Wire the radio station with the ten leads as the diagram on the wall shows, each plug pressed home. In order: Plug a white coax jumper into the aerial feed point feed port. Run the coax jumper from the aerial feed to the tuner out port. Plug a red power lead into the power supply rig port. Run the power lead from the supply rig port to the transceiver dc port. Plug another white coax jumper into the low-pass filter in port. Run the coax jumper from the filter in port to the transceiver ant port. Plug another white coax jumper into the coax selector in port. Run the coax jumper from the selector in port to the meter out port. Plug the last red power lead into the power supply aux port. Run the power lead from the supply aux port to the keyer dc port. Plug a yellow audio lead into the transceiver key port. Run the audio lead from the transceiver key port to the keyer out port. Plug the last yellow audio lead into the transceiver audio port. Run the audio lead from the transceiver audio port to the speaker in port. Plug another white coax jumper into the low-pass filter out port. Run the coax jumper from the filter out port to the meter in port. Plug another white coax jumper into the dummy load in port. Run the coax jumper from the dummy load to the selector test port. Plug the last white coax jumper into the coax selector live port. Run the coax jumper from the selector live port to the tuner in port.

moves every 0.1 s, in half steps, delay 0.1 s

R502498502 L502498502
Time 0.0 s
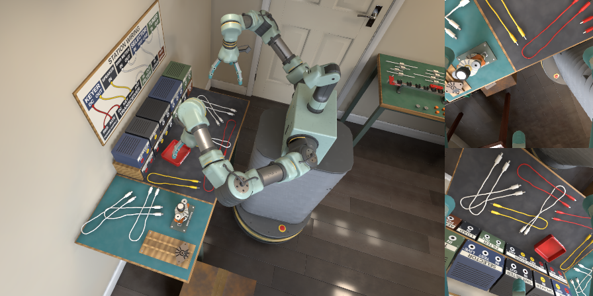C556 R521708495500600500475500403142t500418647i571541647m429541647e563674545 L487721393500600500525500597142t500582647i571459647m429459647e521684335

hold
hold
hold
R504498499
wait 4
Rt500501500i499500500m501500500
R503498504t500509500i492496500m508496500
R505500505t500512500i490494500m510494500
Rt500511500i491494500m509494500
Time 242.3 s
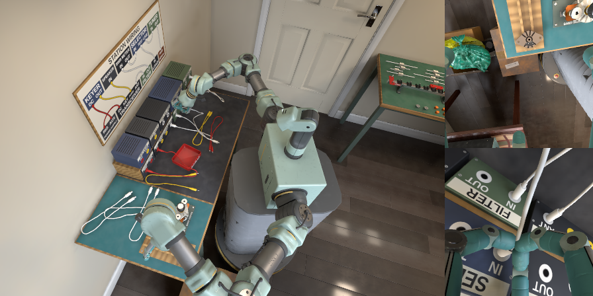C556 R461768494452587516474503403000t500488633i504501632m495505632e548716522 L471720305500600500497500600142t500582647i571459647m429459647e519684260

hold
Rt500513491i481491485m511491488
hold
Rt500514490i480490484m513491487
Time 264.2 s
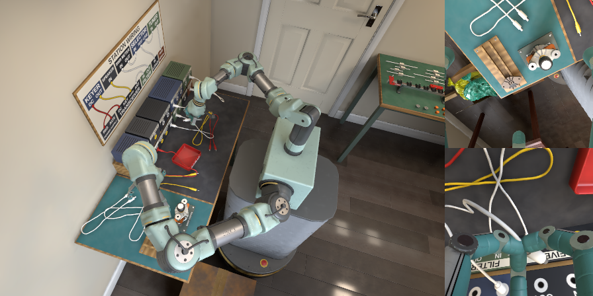C556 R478767474474596509410479462000t500499631i509507631m493503631e546708514 L453720349500600500531500595142t500582647i571459647m429459647e483683289

R448510517488552510500t500513489i482488483m517491484
R438522518492530506500t500510492i486490488m513493489
R437526520497514503500
R448520517
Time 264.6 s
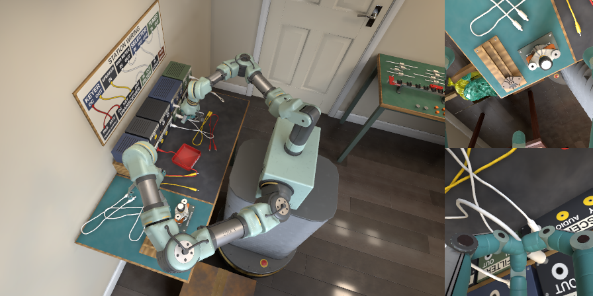C556 R466770477473596509404474486000t500499631i509507632m493503631e542710512 L453720349500600500531500595142t500582647i571459647m429459647e483683289

R466512512i485490488
R483504506
hold
hold
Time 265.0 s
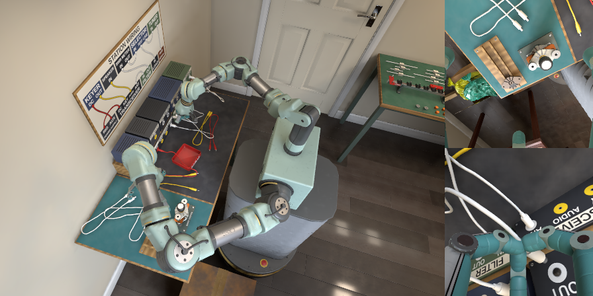C556 R463772478472596509404474486000t500499631i509507632m493503631e539712510 L453720349500600500531500595142t500582647i571459647m429459647e483683289

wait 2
R501496499
R501492499
R500490497
R498486496
R497486494
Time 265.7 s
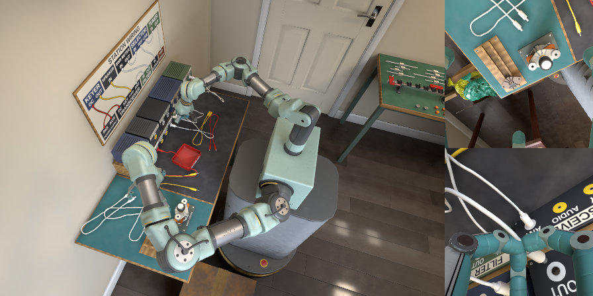C556 R463771478472596509405474486000t500499631i509507632m493503631e539711510 L453720349500600500531500595142t500582647i571459647m429459647e483683289

R497484494
R497484494
R497484494
R498484496
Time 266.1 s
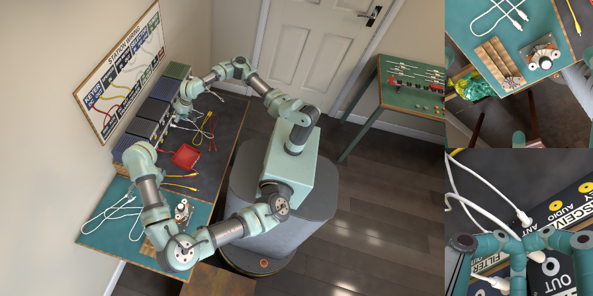C556 R462769477472596509405474486000t500499631i509507632m493503631e538710509 L453720349500600500531500595142t500582647i571459647m429459647e483683289

R497486497
R497492500
R494498503
R493502504
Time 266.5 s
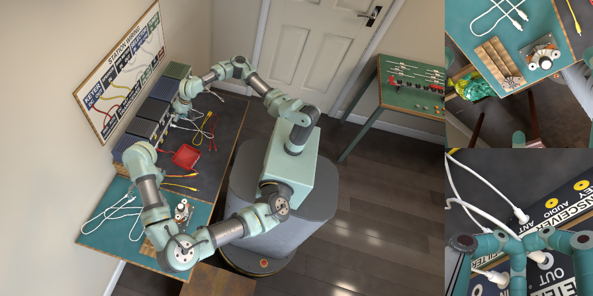C556 R461767477472596509405474486000t500499631i509507632m493503631e537709509 L453720349500600500531500595142t500582647i571459647m429459647e483683289

R492504506
R492502506
R493502504
R494500503
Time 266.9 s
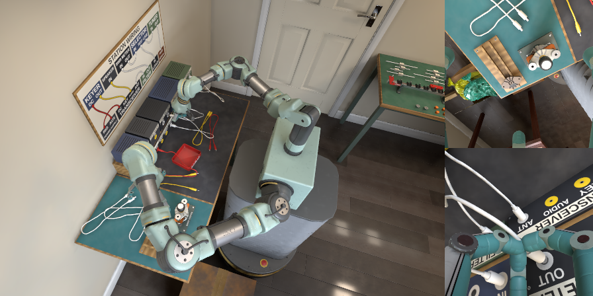C556 R459768478472596509405474486000t500498631i509507632m493503631e536710508 L453720349500600500531500595142t500582647i571459647m429459647e483683289

R494500497
R493496496502500507500t500511491i484489486m515493487
R494496494505498515500t500513489i482488484m516492485
R496496499508496524500t500514488i480487482m518491483
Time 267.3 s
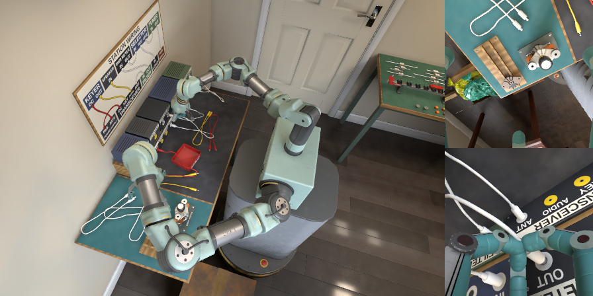C556 R458768478469595510405471485000t500498631i509506632m493503631e537710508 L453720349500600500531500595142t500582647i571459647m429459647e483683289

R497496500511496529500t500515487i480487480m519490481
R496496502512496528500t500514489i481488483m518491484
R493494502509498522500t500512491i484490486m515493487
R492494503506498514500t500509493i487492489m512495490
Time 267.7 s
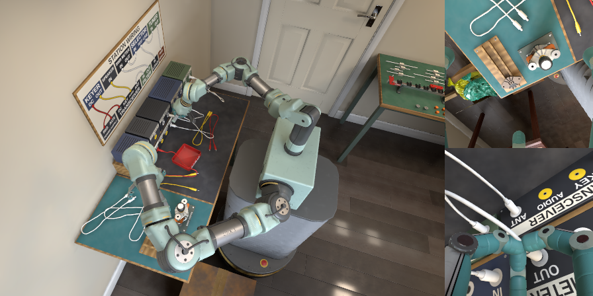C556 R457768478455588515411458481000t500498632i509506632m493502631e540713511 L453720349500600500531500595142t500582647i571459647m429459647e483683289

R490494504t500507495i490493492m509496493
R489494503t500505497i493496495m505499496
R489494503500500503500t500504498i495497497m503500498
R492494503
